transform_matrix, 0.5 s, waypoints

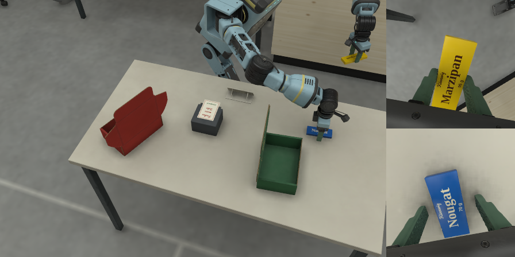R 632 -310 16, 0 0 -100, 43 -90 0, 77. L 540 182 50, -1 0 -100, -85 53 1, 42. Base. Camera 979 -1426 1445, -45 43 -78, 76 65 -7
right matrix: 0.901 0.433 0.002 0.632 0.433 -0.901 -0.003 -0.310 0.000 0.003 -1.000 0.016; gripper: 0.077
left matrix: -0.534 -0.846 -0.012 0.540 -0.846 0.534 0.005 0.182 0.002 0.013 -1.000 0.050; gripper: 0.042
base: 0.000 0.000 0.000

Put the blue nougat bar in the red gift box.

right matrix: 0.901 0.433 0.001 0.631 0.433 -0.901 -0.002 -0.310 0.000 0.003 -1.000 0.013; gripper: 0.042
left matrix: -0.534 -0.846 -0.011 0.540 -0.846 0.534 0.004 0.182 0.002 0.012 -1.000 0.050; gripper: 0.039
